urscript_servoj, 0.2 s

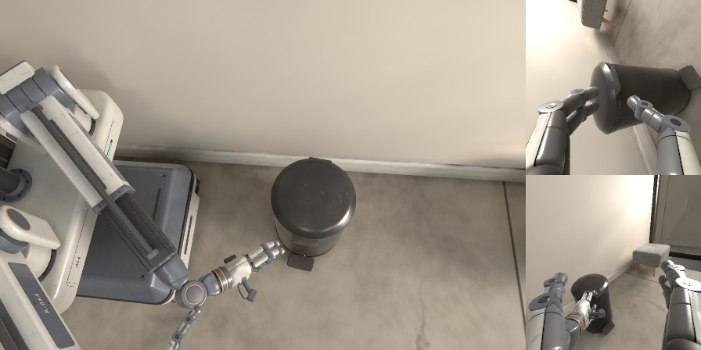R joints 44 86 4 86 -85 -1, 538 -303 660, 75 66 -7, 66 -75 -4, 126, tips 0 -75 146, 12 74 147, -12 74 147. L joints -45 70 156 -69 -73 110, 613 -82 402, 74 53 -42, -29 -31 -90, 39, tips 0 29 146, 12 -27 146, -12 -27 146. Torso joints 196. Camera 671 -233 1375, -11 36 -93, 99 10 -8
servoj([0.7656, 1.5053, 0.004, 1.5051, -1.4859, -0.0235]) # right
rq_move(0) # right
set_thumb([0.000, -0.075, 0.146]) # right
set_index([0.012, 0.074, 0.147]) # right
set_middle([-0.012, 0.074, 0.147]) # right
servoj([-0.7829, 1.2168, 0.156, -1.2035, -1.2827, 1.9182]) # left
rq_move(177) # left
set_thumb([0.000, 0.029, 0.146]) # left
set_index([0.012, -0.027, 0.146]) # left
set_middle([-0.012, -0.027, 0.146]) # left
set_torso([0.196])

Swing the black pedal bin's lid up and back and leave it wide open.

servoj([-0.7829, 1.1692, 0.168, -1.2900, -1.2791, 1.9118]) # left
rq_move(176) # left
